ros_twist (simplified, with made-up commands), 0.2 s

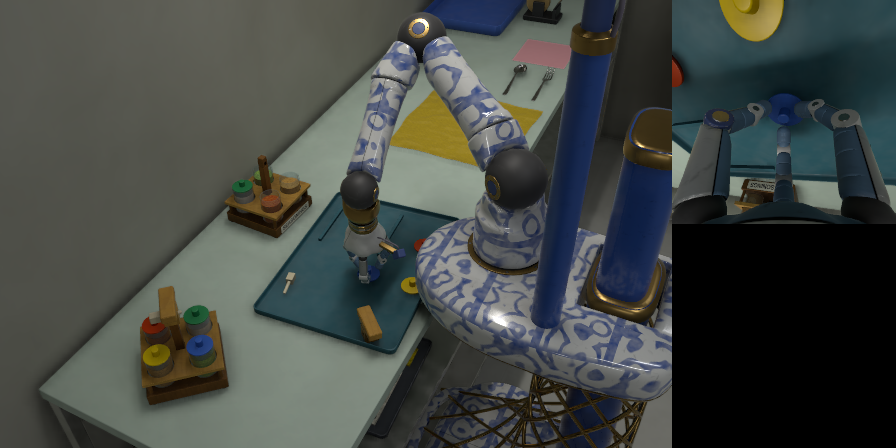R 348 61 850, 6 -17 -98, 65 75 -9, 31, tips 0 -24 147, 19 11 146, -21 12 147. Base. Camera -220 1063 1927, 42 -65 -63, -87 -49 -7

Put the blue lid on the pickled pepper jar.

twist: {linear: {x: 0.000, y: 0.000, z: 0.000}, angular: {x: 0.00, y: 0.00, z: 0.00}}
gripper: {position: 0.019}
thumb: {thumb_x: 0.000, thumb_y: 0.027, thumb_z: 0.000}
index: {index_x: -0.017, index_y: -0.010, index_z: 0.000}
middle: {middle_x: 0.020, middle_y: -0.013, middle_z: -0.001}
cmd_vel: {linear: {x: 0.000, y: 0.000}, angular: {z: 0.00}}
